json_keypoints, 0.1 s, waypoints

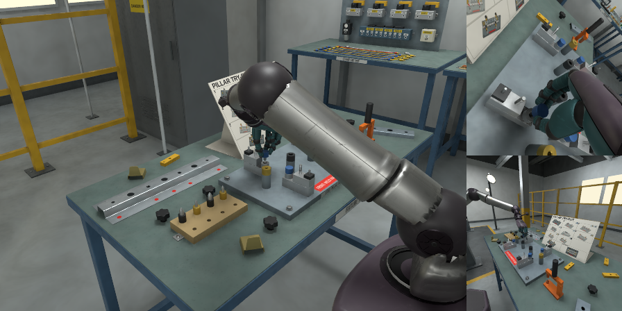R 622 -220 87, -1 0 -100, 1 -100 0, 16, tips 15 31 124, 24 61 126, 7 63 126, -10 42 56, -22 42 51. Base. Camera -62 555 591, 65 -61 -45, -70 -72 -4
{"arm": {"points": [623.1, -220.4, 207.1, 622.2, -202.2, 87.1, 622.5, -238.4, 87.1], "thumb": [14.8, 30.9, 124.2], "index": [24.4, 61.5, 125.6], "middle": [6.8, 62.7, 125.5], "ring": [-10.0, 42.2, 56.0], "little": [-21.9, 42.0, 50.7]}, "base": [0.0, 0.0, 0.000]}

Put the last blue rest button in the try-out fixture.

{"arm": {"points": [621.9, -220.4, 203.5, 621.2, -209.5, 83.5, 621.4, -231.4, 83.5], "thumb": [16.0, 45.7, 119.4], "index": [22.7, 54.2, 123.6], "middle": [6.3, 54.7, 122.5], "ring": [-9.5, 40.9, 57.0], "little": [-21.5, 42.0, 50.5]}, "base": [0.5, -0.4, 0.000]}
